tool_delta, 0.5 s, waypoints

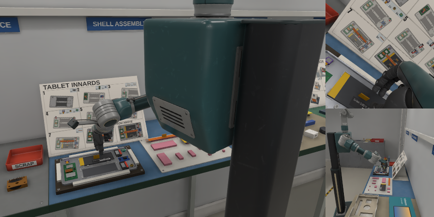R -236 477 843, -2 100 8, -40 -8 91, 15, tips 15 30 125, 23 61 126, 7 61 126, -10 40 66, -21 39 60. Base. Camera 530, 0 35 94, 100 0 0

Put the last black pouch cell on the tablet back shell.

R306505500505500502499t500502500i500500500m500500500r500500500l500500500 B500500500
